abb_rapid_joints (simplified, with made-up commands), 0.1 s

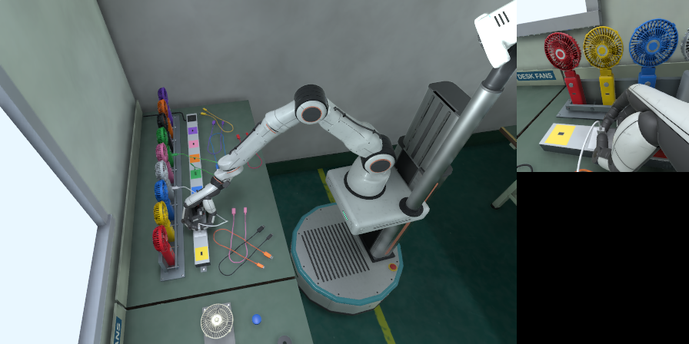R joints 16 44 99 -68 -42 111, 766 9 37, 15 65 -75, 98 -18 4, 0, tips 24 53 154, 26 77 156, 9 64 89, -14 61 80, -31 59 72. Torso joints 480. Base. Camera 675 661 1137, -15 -62 -77, -97 24 -1
MoveAbsJ [15.6,44.2,98.6,-68.0,-42.5,111.1], v10, fine, tool0;
g_MoveTo 0.0;
Set_thumb [24.4,52.7,154.1];
Set_index [26.2,76.9,156.4];
Set_middle [8.9,63.7,89.4];
Set_ring [-14.5,61.3,79.5];
Set_little [-31.2,59.2,72.3];
Set_torso [479.5];
Set_base [0.0,0.0,0.0];

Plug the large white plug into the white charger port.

MoveAbsJ [15.3,44.7,98.6,-67.8,-41.4,109.6], v80, fine, tool0;
Set_thumb [27.2,78.2,140.1];
Set_index [31.2,53.4,140.9];
Set_middle [8.9,63.7,88.5];
Set_ring [-15.1,61.8,79.3];
Set_little [-30.8,58.7,73.2];
Set_base [0.1,-0.1,0.0];
